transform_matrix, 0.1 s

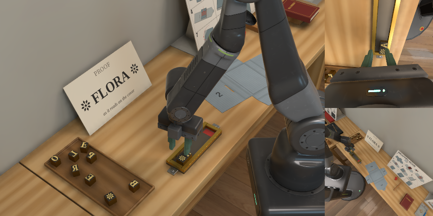R 365 -86 880, 0 0 -100, -89 46 0, 34. Camera 412 769 1830, 0 -73 -68, -100 1 -1
matrix: -0.463 -0.887 0.001 0.365 -0.887 0.463 -0.004 -0.086 0.003 -0.002 -1.000 0.880; gripper: 0.034

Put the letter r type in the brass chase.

matrix: -0.088 -0.996 0.002 0.411 -0.996 0.088 -0.003 -0.079 0.003 -0.002 -1.000 0.892
